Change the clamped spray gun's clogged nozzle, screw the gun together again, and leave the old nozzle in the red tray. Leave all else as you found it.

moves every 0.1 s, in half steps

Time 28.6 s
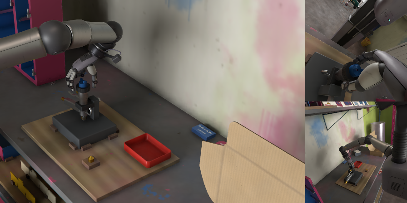C531 R452704611500600500402500481055t513505605i520573605m506573605r491534555e439639560

R496498500500638500500
R498496500500638500500
R496494500500638500500
R496496500500638500500
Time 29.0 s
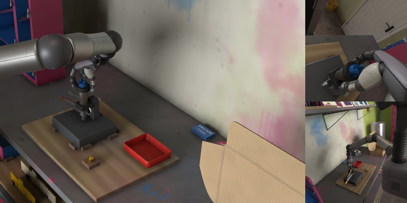C531 R452703611500600499418501557055t513505605i520573605m506573605r491534555e442639540

R496496500500634500500t500504500i500495500m500496500e481472396
R496498502502616500500t500511500i500494500m500489500
R496496502502590500500i500494500m500493500
R496496504502556500500t500504500i500495500m500495500
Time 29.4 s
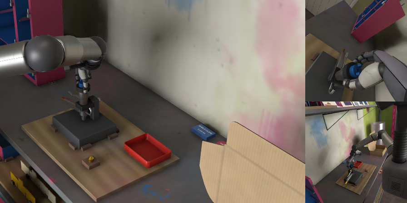C531 R452703611500600499463501593042t512512605i520567605m506566605r491534555e439634526

Rt500498500i500495500m499500500
Rt501506499i500498500m499497499
R498500500500498500500t502521496i499493499m499490497r500500498
R498500500500478500500t503534490i499487497m500484495
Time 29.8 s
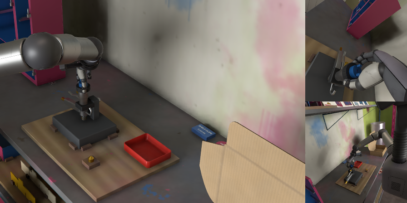C531 R452703611500600500474500597038t512513604i520564605m505565605r491534555e438632524

R498498502500454500500i499486497r500500497
R498498502500420500500t502522494i499491498m500489497
R498498502500392500500t501519496i499493499m500491498r500500498
R498498502500372500500t500515497i499494499m500493498r500500498
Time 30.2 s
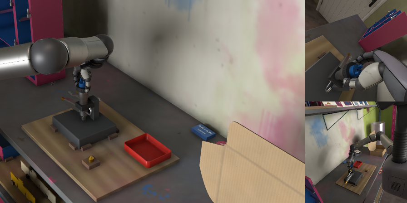C531 R452703611501600499434501575037t514514604i520564605m505565605r491534551e441637529

R498498502500364502500t499514498m500493499r500500498
R496498502500360502500i499494499r500500498
R496498502500360502500r500501498
R496498502500362502500
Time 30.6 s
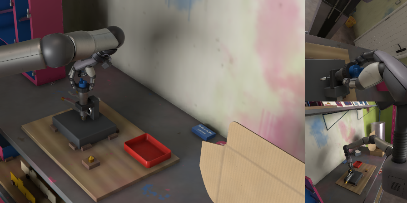C531 R452703611500600500400500505038t514514605i520564605m505564605r491534549e443642547

R498498502500362502500t498514497i499495499r500501498
R498498502500362500500
R496498502500360500500
R496498502500360498500t498515497i500493500m500492498r500501499e473472559
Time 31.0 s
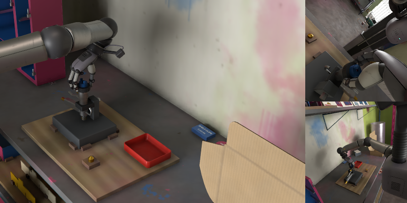C531 R452703611499600501426500433038t514514604i520565605m505565605r491535547e439643562

R496498502498360498500t498516497e467450549
R496496502498362498500t498517496i499492499m500491497
R496498502498362498500
R498498502500360500500t497516497i499493499m500492498
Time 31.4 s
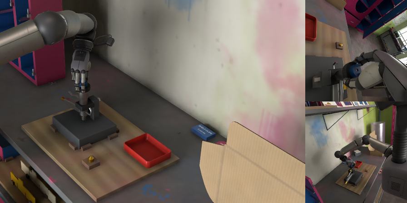C531 R452703611500600500495500400037t514515604i520565605m505565605r491536547e435636568

R498498500500360500500
R498496500500360500500
R496498500500360500500
R496498500502360500500
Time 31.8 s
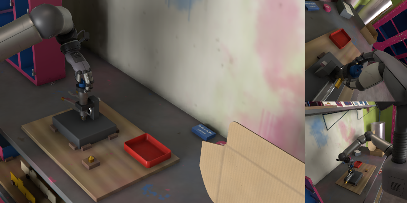C531 R452703611500600499568500427038t512515604i520564605m505565605r491536547e435628562

R496498500502360500500
R496498500500362500500
R498498500500362500500t500514497
R498498500500362500500
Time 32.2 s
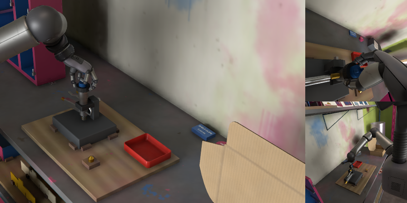C531 R452703611500600500600500497038t511514604i520564605m505565605r491536547e436624548

R498498500500362502500i499494499
R496498500500362502500
R498498500500364500500
R498498500502384500500t500515497
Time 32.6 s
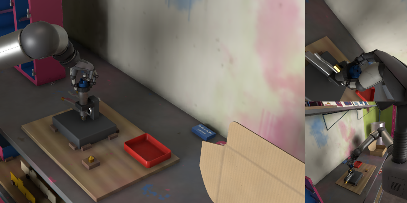C531 R452703611500600499573501568038t512514604i520564605m505565605r491536547e437626529

R498498500502410500500t500512498i500496499m500494498
R500498500502444500500t500504500i500498500m500498500
Rt500499500i500501500m500501500
Rt500498500i500502500m500502500
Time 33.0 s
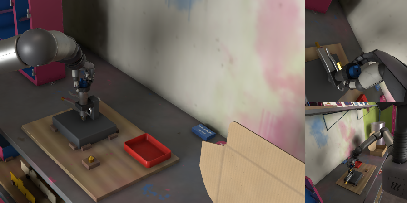C531 R452703611500600500547500588041t513512604i520565605m505566605r491536547e436628522

Rt499497500i500503500m500503500
Rt499496500i500504500m500504500
Rt500493500i500507500m500506500r500499504
Rt500495500r500498505
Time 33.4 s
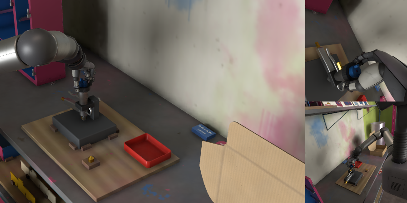C531 R452703611500600500547500588052t512507604i520571605m505571605r491535549e436628522

Rr500498506
Rr500499505
R496500502500512500500
R498500502500532500500t501500500r500500502
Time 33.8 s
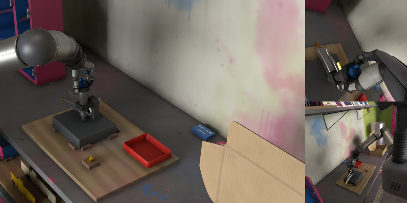C531 R452703611500600500550500587055t512505604i520573605m505573605r491534555e436628522

R498500502500564500500
R498498502500596500500
R498498502500620498500e504478582
R498496502500634498500
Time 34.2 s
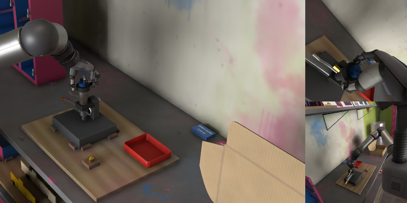C531 R452703611499600499587501549055t513505604i520573605m505573605r491534555e437625530

R498498502500638496500
R498498502500638496500
R498498500500638496500
R496498500500638498500
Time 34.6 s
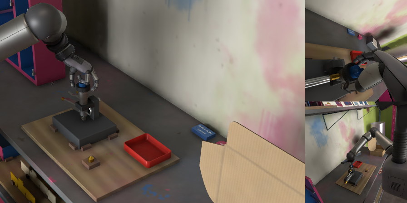C531 R452703611500600500596500472055t513505604i520573605m505573605r491534555e435623549

R496498500500638498500
R496498502500638498500
R496498500500638498500
R496498500500638500500
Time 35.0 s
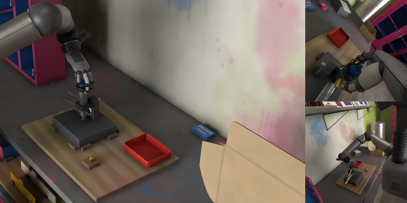C531 R452703611500600500547500412055t513505604i520573605m505573605r491534555e434627563

R496498500500636500500
R498498500500636500500
R498498500500636500500
R498498500498638500500
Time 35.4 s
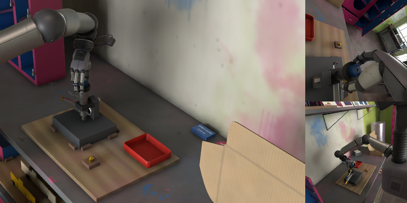C531 R452703611500600500471500404055t513505604i520573605m505573605r491534555e434634569

R498498500498638500500
R498498500498638500500
R498498500500638498500
R496498498500638498500e530506421
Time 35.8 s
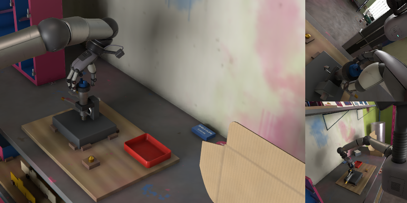C531 R452703611500600500411500454055t513505604i520573605m505573605r491534555e438639564

R496498498500638498500e533516395
R496498498500638500500
R498498500500638500500e521516373
R498496500500638500500
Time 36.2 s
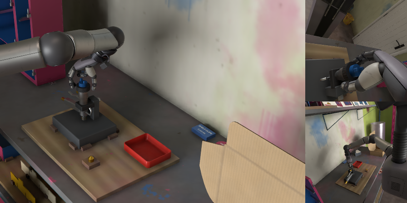C531 R452703611501600499405501530055t513505604i520573605m505573605r491534555e442640547

R496496500500638500500
R496496500502638500500
R494496502502626500500t500509500i500491500m501492500
R496498502502604502500t500505500i500497500m501498500
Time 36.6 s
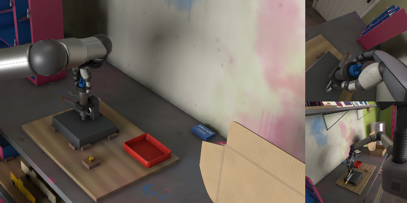C531 R452703611501600499452501588047t513509605i520569605m505569605r491534555e441637528

R496496504502572502500t501516499i499492500m500493499r500500499
R498498504502540502500t500504500i500495500m500495500r500500501
R498498502t500498500i500495500
Rt500503500i500498500m500499500r500500501
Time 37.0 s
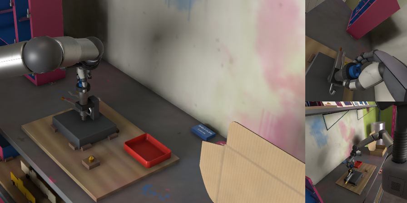C531 R452703611499600500474500597041t512511605i520565605m505565605r491533556e439633524

R498498502500490500500t502519496i499493499m500494498r500501498
R498498500500470500500t504533491i499487497m499488496r500500497
R498498500500440498500t504535489i499485497m499486496
R496498502500410500500t503532490i499484496r500500498
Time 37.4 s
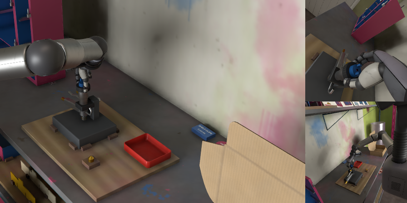C531 R452703611500600500455500590037t513515604i520564605m504564605r491534553e440636525

R496498502500386500500t502527492i498485497m500487497r500500498
R496498502500374502500t502523494i499487497m501490497r500500498
R496498502500370502500t501519496i499490498m501492498r500500498
R496498502500368502500t501515497i499492499m500494499r500500498
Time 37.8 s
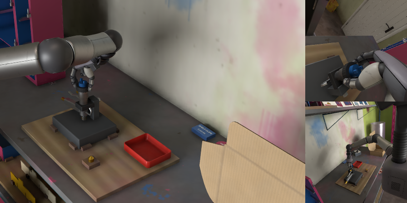C531 R452703611500600499408500539037t513514604i520564605m505564605r491534551e443641539

R496498502500368500500t500512498i499493499m500495499r500500498
R496498502500368500500t500511498i499494499m500496499r500501498
R496498500500370500500r500501498
R496498500500370500500t499515498i499492499m500494499
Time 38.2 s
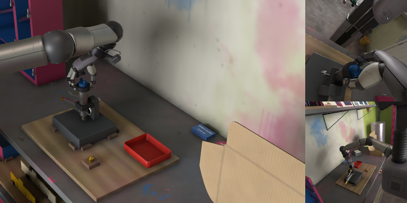C531 R452703611500600500406500466038t514514604i520565605m505564605r491535548e441644556

R498498500500370500500t499519496i499490498m500493498r500501499
R496498502500368500500t500520496m500492498r500501499e473472559
R498496502498368500500r500501499e465448551
R498496502498368498500t499519496i499489499e465434537
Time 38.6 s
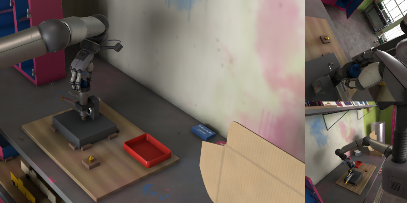C531 R452703611499600500454500411037t514515604i520565605m505564605r491536547e437640566

R498496500498368498500
R498496500500368498500
R498496500500368500500
R500494500500368500500t500516497i499489498
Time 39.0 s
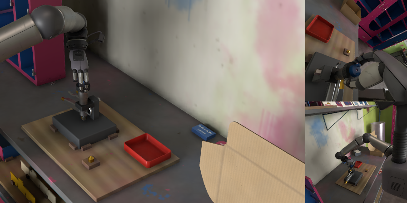C531 R452703611500600500527500404037t512515604i520565606m505565605r491536547e434631567

R498494500500380500500i499490498m500492498
R498492500500400500500t501515497
R496494500500432500500i499491498
R498496500500462500500t502515497m500493498
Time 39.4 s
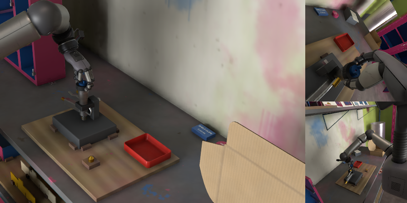C531 R452702611500600500573500431038t511514604i520564605m505565605r491536547e434625561

Ri499492499
Rt502517497i499491499
Rt502518497m500492499
Rt502518496m500492498
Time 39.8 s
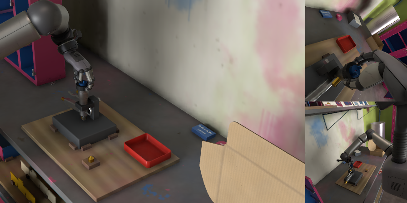C531 R452702611500600500575500434038t512514605i520565605m505565605r491536547e434625559

hold
R498500500t502517497
R498502500t501512498i499493499m500494499
Rt500504500i500498500m500498500
